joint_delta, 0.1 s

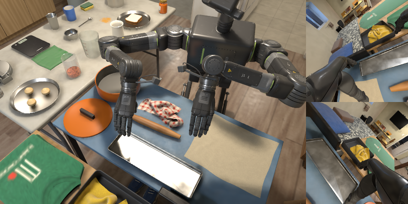R joints 97 62 -69 108 71 -79 40, 546 -286 944, -1 0 -100, 100 8 0, 96, tips 15 -12 123, 21 106 124, 4 106 125, -13 107 122, -28 104 102. L joints 113 13 -79 99 68 -98 83, 503 -37 994, 0 0 -100, -100 0 0, 96, tips 15 12 123, 21 -106 124, 4 -106 125, -13 -107 122, -28 -104 102. Torso joints 179. Base. Camera 1034 -48 1691, -63 -19 -76, -29 96 0

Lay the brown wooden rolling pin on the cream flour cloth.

R501499500503499497503500 L500503501504501499501500 B497504497
